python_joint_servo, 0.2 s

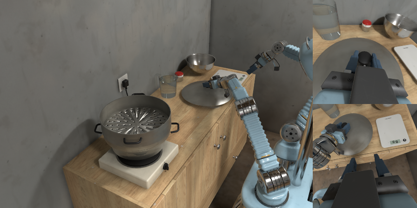R joints -1 -27 -9 102 -16 62 -13, 378 -404 913, 64 0 -77, -1 -100 -1, 56. L joints -47 56 10 62 -83 39 75, 616 -306 805, 84 -35 -42, -38 -92 0, 39. Torso joints 252. Camera -56 1297 1735, 47 -71 -53, -85 -53 -5
right.servo_j([-0.024, -0.467, -0.157, 1.778, -0.273, 1.079, -0.228])
right.gripper.move(0.056)
left.servo_j([-0.828, 0.974, 0.173, 1.087, -1.448, 0.686, 1.307])
left.gripper.move(0.039)
torso.move(0.252)

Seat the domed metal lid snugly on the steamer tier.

right.servo_j([-0.024, -0.467, -0.156, 1.778, -0.274, 1.079, -0.228])
left.servo_j([-0.813, 0.878, 0.200, 1.130, -1.394, 0.716, 1.234])
left.gripper.move(0.029)
